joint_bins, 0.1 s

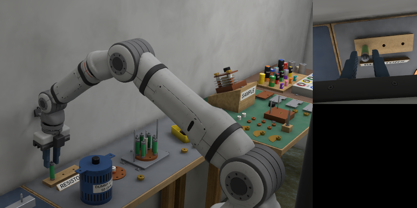R joints 13 57 70 0 46 0, 742 -152 880, 11 -3 -99, -22 -98 0, 26. Torso joints 541. Camera -109 852 1603, 40 -84 -37, -90 -44 4

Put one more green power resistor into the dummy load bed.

128 128 128 128 128 128 61 128
